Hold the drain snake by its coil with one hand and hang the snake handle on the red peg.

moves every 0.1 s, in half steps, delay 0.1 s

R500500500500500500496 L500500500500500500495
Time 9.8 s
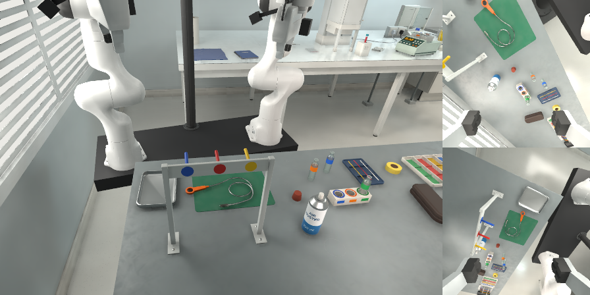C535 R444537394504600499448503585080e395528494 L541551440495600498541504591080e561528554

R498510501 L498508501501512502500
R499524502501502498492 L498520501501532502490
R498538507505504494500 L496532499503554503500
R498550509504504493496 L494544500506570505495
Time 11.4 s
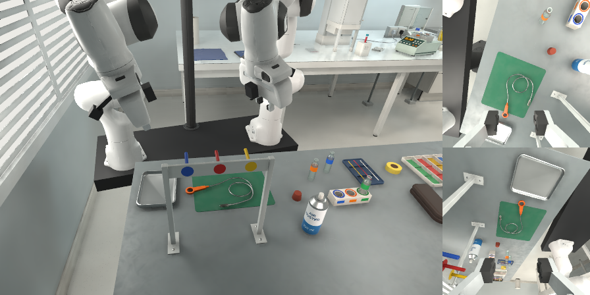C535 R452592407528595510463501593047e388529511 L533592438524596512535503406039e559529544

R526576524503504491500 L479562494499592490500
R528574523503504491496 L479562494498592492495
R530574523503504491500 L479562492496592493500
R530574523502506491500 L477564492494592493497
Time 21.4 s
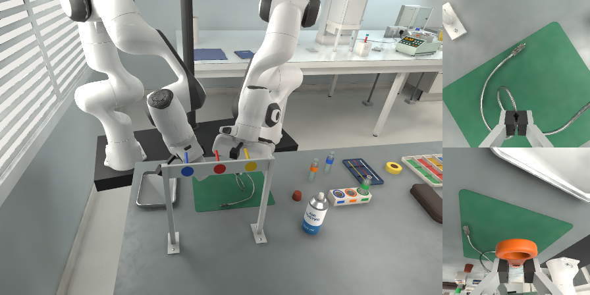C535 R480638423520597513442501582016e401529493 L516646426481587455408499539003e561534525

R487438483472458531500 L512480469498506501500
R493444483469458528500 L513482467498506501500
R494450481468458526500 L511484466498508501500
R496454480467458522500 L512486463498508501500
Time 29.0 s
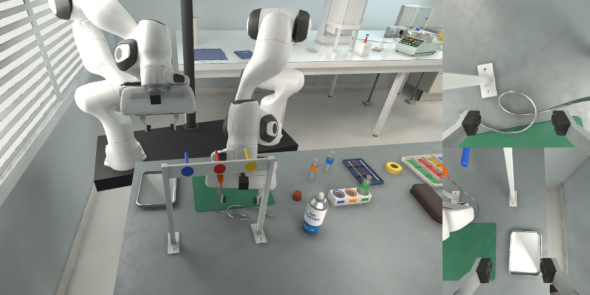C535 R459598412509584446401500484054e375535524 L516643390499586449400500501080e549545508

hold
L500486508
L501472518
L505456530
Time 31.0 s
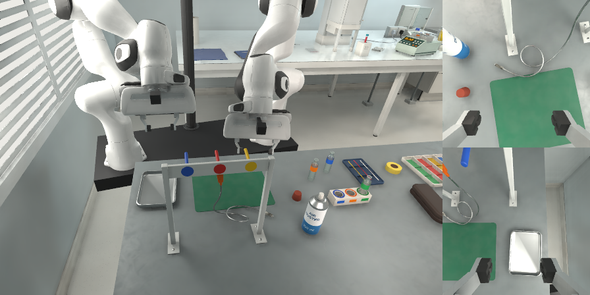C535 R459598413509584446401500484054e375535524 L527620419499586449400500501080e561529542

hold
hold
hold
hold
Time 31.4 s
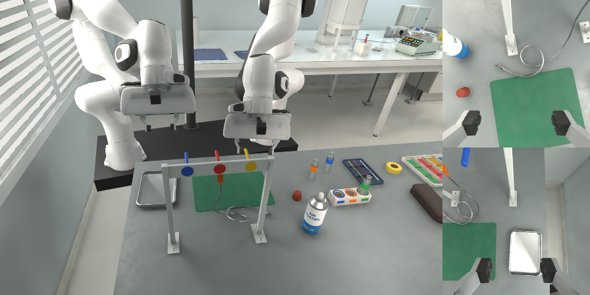C535 R459598413509584446401500484054e375535524 L527620419499586449400500501080e561529542

done
